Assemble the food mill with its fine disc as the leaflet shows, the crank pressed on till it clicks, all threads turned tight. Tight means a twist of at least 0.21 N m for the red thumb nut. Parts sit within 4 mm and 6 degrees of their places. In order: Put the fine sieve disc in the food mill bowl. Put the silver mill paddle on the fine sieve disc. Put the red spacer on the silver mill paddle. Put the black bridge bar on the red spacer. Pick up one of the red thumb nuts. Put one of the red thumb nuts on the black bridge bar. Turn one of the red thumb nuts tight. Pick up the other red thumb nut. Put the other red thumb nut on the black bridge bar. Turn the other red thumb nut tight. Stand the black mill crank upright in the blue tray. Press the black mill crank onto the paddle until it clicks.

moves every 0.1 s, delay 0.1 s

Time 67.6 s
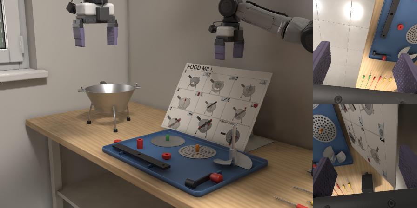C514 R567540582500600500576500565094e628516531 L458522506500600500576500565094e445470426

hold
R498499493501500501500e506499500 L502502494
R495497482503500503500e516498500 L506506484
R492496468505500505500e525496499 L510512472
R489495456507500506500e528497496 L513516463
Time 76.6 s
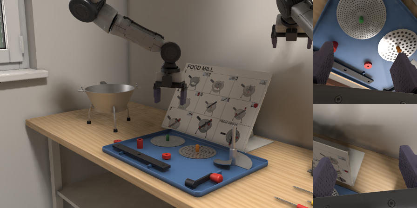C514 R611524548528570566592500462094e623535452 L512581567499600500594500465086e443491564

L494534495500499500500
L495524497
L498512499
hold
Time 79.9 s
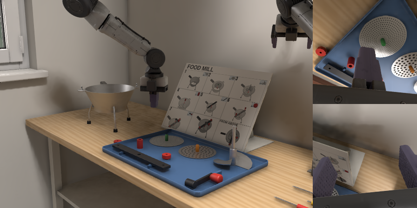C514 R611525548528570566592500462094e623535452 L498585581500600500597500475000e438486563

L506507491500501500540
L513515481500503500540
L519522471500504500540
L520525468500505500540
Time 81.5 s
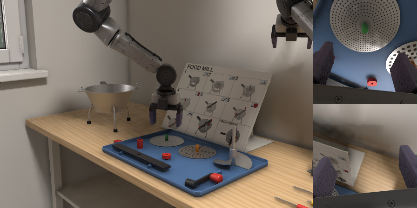C514 R611525548528570566592500462094e623535452 L509598565500600500594500467087e447499560

L504525516e519510504
L503525513
L501522508500500500460
L500516502500500500460
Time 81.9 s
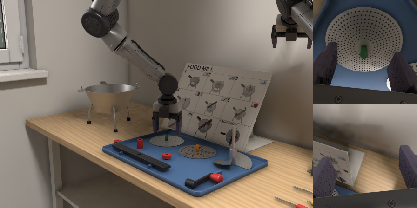C514 R611525548528570566592500462094e623535452 L510608571500600500594500467071e454504561

L500508500500500500467
hold
hold
L500499500500500500465
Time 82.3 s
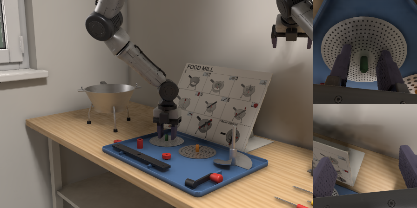C514 R611524548528570566592500462094e623535452 L510613572500600500594500467035e457506560

hold
hold
hold
hold
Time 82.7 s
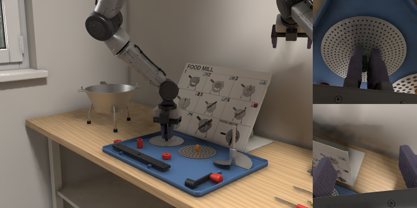C514 R611525548528570566592500462094e623535452 L510613572500600500594500467012e457506560

hold
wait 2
L500490500
L500479500
L498468503500498500500
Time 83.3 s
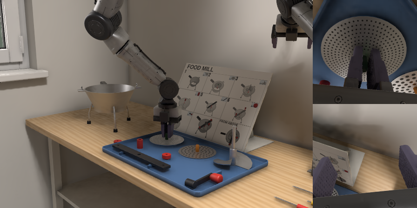C514 R611525548528570566592500462094e623535452 L510610572500600500594500467011e456505561

L494463504500497500500
L484461512500496500500
L474461519500496500500e472468505
L469462523500496500500e471465504
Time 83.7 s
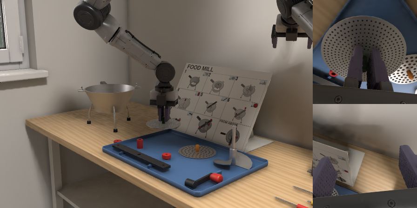C514 R611525548528570566592500462094e623535452 L506594575500600500596500471011e447497562

L468463524500496500500
L467464523499496500500
L466464525499495500500
L465468526500495500500
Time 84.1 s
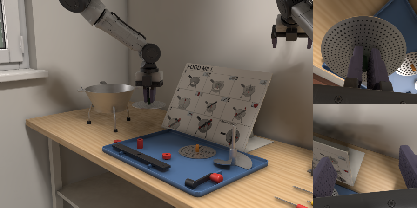C514 R611525548528570566592500462094e623535452 L492578585500600499597500477011e434482562

L463473527500496500500
L460478529500496500500
L459483531500495500500
L458488532500495500500
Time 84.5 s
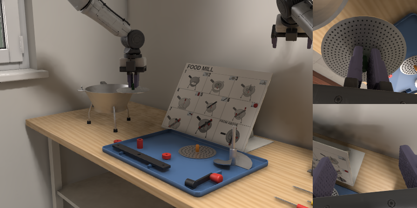C514 R611524548528570566592500462094e623535452 L476568597500600499599500483011e425471559

L457491532500496500500
L457494531500496501500
L460495529500496501500e500494502
L468496523
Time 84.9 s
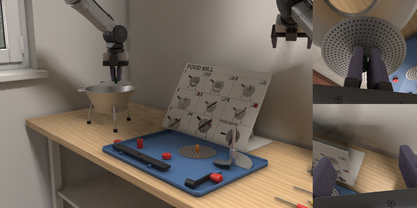C514 R611525548528570566592500462094e623535452 L458564610500600499599500490011e422467557

L477496517501498500500
L489498508
hold
hold
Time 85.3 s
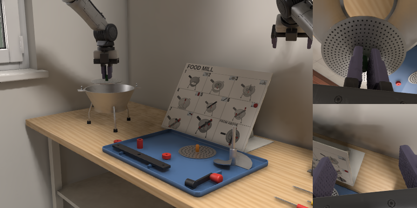C514 R611525548528570566592500462094e623535452 L450563616500600500600500492011e423466558

L500500500
L500501502
L501505510
L502510520
L503514527
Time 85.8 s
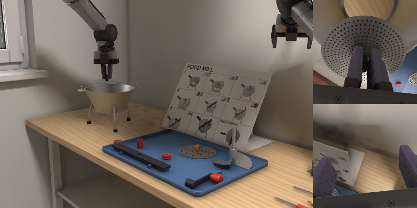C514 R611525548528570566592500462094e623535452 L450564618500600500600500492011e424467559

L502517528
L501522522
L501526514
L501530507
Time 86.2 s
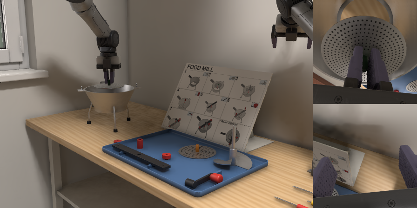C514 R611524548528570566592500462094e623535452 L451571629500600499600500492011e434476566

L500531503
L500532500
L500531499
L500526500
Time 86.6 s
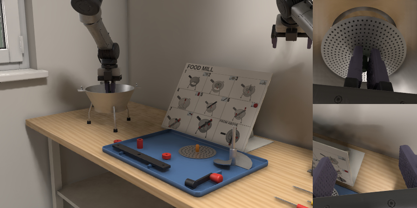C514 R611525548528570566592500462094e623535452 L451584631500600499600500492011e444486568

L500519500
L499514501
L500511500
L500506500
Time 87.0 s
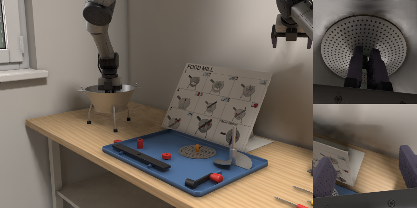C514 R611525548528570566592500462094e623535452 L451593630500600500600500492011e453494568

hold
hold
hold
L501501500499500500515
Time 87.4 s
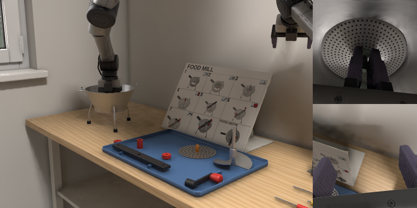C514 R611525548528570566592500462094e623535452 L451595631500600500600500492011e455496569

hold
L501501500500500500500
hold
hold
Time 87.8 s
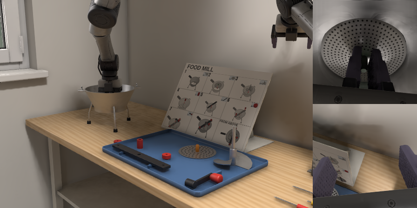C514 R611525548528570566592500462094e623535452 L451595631500600499600500492018e456496569

hold
hold
hold
L500487500500500500540
L500474499500500500540e467473500
